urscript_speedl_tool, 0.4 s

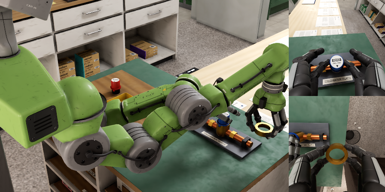R 376 733 990, 0 100 0, 70 0 -71, 37, tips 18 -27 146, 18 26 146, -18 26 146, -18 -26 146. L 285 765 1133, 63 64 43, 57 0 -82, 65, tips 18 40 147, 18 -41 147, -18 -24 150, -18 24 151. Base. Camera 1727, 0 52 85, 100 1 0

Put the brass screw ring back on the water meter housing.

speedl(in_tool([0.000, 0.000, 0.000, 0.00, 0.00, 0.00]), a=5) # right
rq_move(210) # right
set_thumb([0.000, 0.000, 0.000]) # right
set_index([0.000, 0.000, 0.000]) # right
set_middle([0.000, 0.000, 0.000]) # right
set_ring([0.000, 0.000, 0.000]) # right
speedl(in_tool([-0.001, 0.000, 0.001, 0.00, 0.00, 0.00]), a=5) # left
rq_move(106) # left
set_thumb([0.000, 0.012, 0.000]) # left
set_index([0.000, -0.014, 0.000]) # left
set_middle([0.000, -0.051, 0.007]) # left
set_ring([0.000, 0.053, 0.008]) # left
set_base([0.000, 0.000, 0.000])
